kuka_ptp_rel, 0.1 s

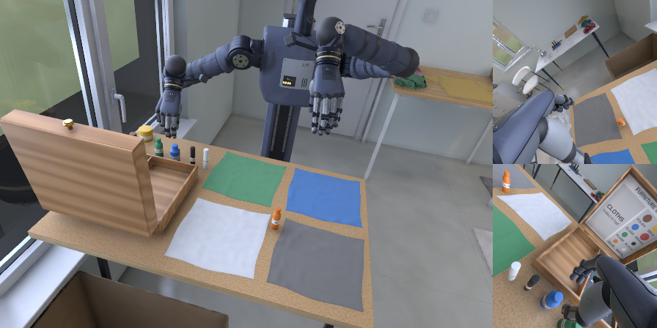R joints -20 57 41 131 62 -88 18, 387 -431 962, 0 0 -100, 100 -4 0, 43, tips 15 18 124, 23 76 125, 6 77 125, -10 40 66, -22 39 60. L joints 110 12 -81 75 72 -91 62, 611 -8 1175, 0 0 -100, -100 0 0, 96, tips 15 12 123, 21 -106 124, 4 -106 125, -13 -107 122, -28 -104 102. Torso joints 660. Base. Camera 1401 -193 1569, -81 2 -58, -4 99 9

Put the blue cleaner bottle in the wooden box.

R: PTP_REL {A1 -0.56, A2 -0.89, A3 -0.82, A4 -0.05, A5 -1.16, A6 0.99, A7 -0.43}
R: GRIP(37.3)
